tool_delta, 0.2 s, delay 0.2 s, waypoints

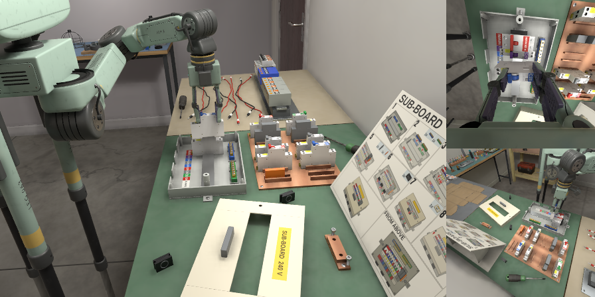R -68 380 929, 0 100 0, 99 0 11, 43. Base. Camera 527, -3 47 88, 100 6 0

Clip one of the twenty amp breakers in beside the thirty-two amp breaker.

R500496531500500509491 B501500500
